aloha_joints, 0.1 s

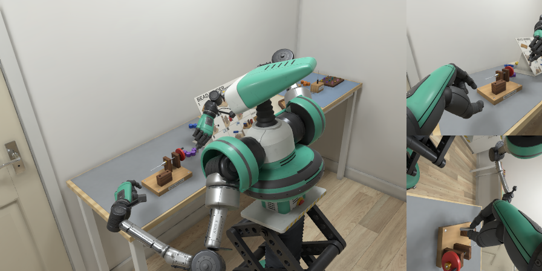R joints 141 37 -132 114 -12 40 52, 426 9 954, 36 43 -83, -77 64 -1, 0, tips 15 39 124, 16 58 125, 7 45 65, -10 42 57, -22 42 52. L joints -26 39 49 117 124 -66 -34, 378 354 931, 24 -73 -64, -82 21 -54, 16, tips 15 -25 124, 15 -69 126, 6 -43 74, -10 -40 66, -21 -39 59. Torso joints 194. Base. Camera -594 893 1773, 65 -58 -50, -69 -72 -6
[-0.460, 0.673, 0.854, 2.034, 2.171, -1.148, -0.594, 0.17, 0.015, -0.025, 0.124, 0.015, -0.069, 0.126, 0.006, -0.043, 0.074, -0.010, -0.040, 0.066, -0.021, -0.039, 0.059, 2.459, 0.646, -2.311, 1.981, -0.204, 0.704, 0.910, 0.00, 0.015, 0.039, 0.124, 0.016, 0.058, 0.125, 0.007, 0.045, 0.065, -0.010, 0.042, 0.057, -0.022, 0.042, 0.052, 0.194, 0.000, 0.000, 0.000]

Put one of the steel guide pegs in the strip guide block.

[-0.459, 0.673, 0.853, 2.035, 2.170, -1.147, -0.593, 0.17, 0.016, -0.025, 0.124, 0.015, -0.069, 0.126, 0.006, -0.044, 0.075, -0.010, -0.041, 0.065, -0.021, -0.039, 0.059, 2.458, 0.646, -2.311, 1.980, -0.204, 0.704, 0.909, 0.00, 0.015, 0.046, 0.122, 0.017, 0.051, 0.123, 0.007, 0.045, 0.065, -0.011, 0.042, 0.057, -0.021, 0.041, 0.052, 0.194, -0.001, 0.026, 0.000]
